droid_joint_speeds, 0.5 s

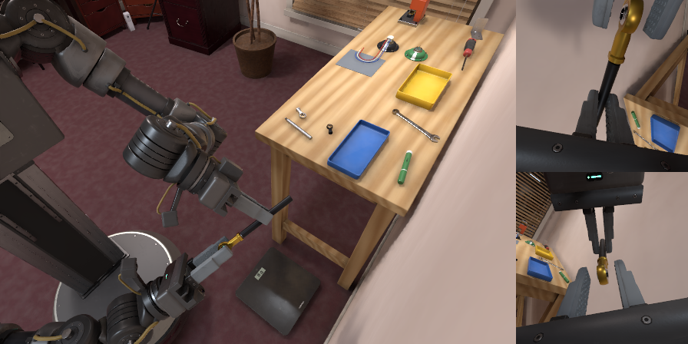R joints 27 -7 -39 75 -25 16 152, 550 204 188, 34 88 34, 58 -48 66, 32. L joints 34 25 -27 128 -2 -111 95, 576 284 225, 72 29 -62, -68 48 -56, 11. Torso joints 735. Camera 747 85 683, -40 46 -79, 79 61 -5

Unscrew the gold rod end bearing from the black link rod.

[0.00, 0.00, 0.00, -0.01, 0.00, 0.01, 0.01, 1.00, 0.00, 0.00, 0.00, 0.00, 0.00, 0.00, 0.00, 1.00, 0.000]
